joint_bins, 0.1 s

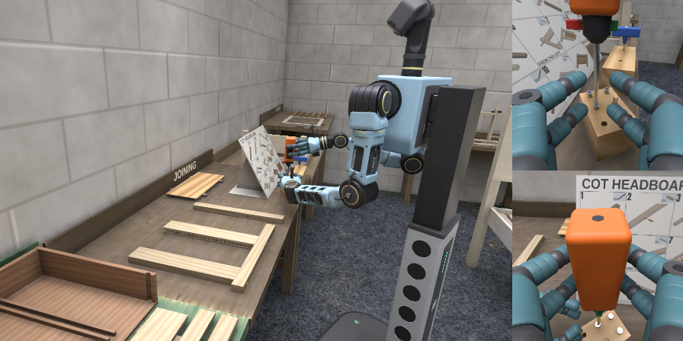R joints -3 12 -25 115 14 -33 86, 526 -31 1012, 82 50 -27, 52 -85 0, 34, tips 18 -25 130, 19 26 131, -19 26 130, -19 -24 130. L joints -6 -2 -10 81 99 -38 -19, 499 1 887, 66 -74 -7, -75 -66 0, 20, tips 19 18 131, 19 -18 131, -19 -18 131, -19 17 131. Torso joints 795. Base. Camera -338 1162 1376, 63 -71 -31, -74 -68 4

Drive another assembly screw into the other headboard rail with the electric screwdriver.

128 128 128 128 128 128 128 45 128 128 128 128 128 128 128 128 128 128 128 128 128 128 128 127 128 128 128 46 128 128 128 128 128 128 128 128 128 128 128 128 128 128 128 128
